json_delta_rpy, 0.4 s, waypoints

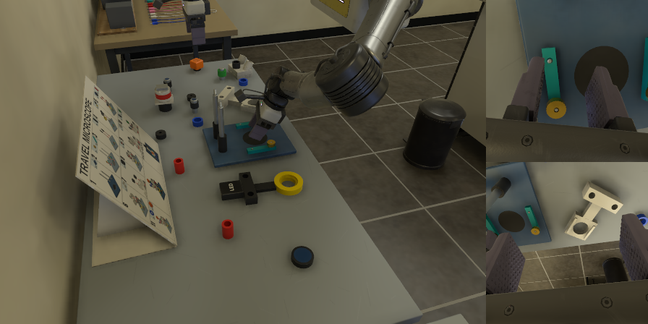R 488 -83 297, 0 0 -100, 0 -100 0, 94. L 372 173 89, 42 -16 -89, -27 -96 4, 42. Base. Camera 645 1016 694, -21 -74 -64, -96 27 -1

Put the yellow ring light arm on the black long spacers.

{"right": {"position": {"x": 0.3, "y": 0.0, "z": -0.2}}, "left": {"position": {"x": -4.0, "y": 98.8, "z": -17.4}, "rotation": {"roll": 5.3, "pitch": 16.2, "yaw": 6.8}}}
